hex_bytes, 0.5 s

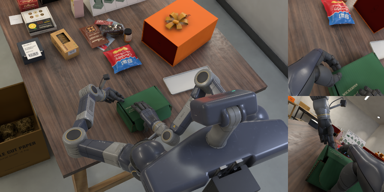R 115 1430 853, -35 84 41, -44 -54 72, 96, tips 16 -23 117, 21 116 118, 4 116 119, -12 117 115, -28 114 95. L 25 1418 952, 83 55 -10, 23 -50 -83, 9, tips 16 -37 123, 23 -59 126, 6 -63 126, -10 -40 66, -21 -39 60. Base. Camera 1496, 8 82 57, 100 -10 0

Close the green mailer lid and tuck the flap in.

8058697D88097E88260007FA8118088008008008008008008008008008008008008327F87EA6BA80B67DFFF7F381B80E8008008007F78267F3800800800800800800800800800
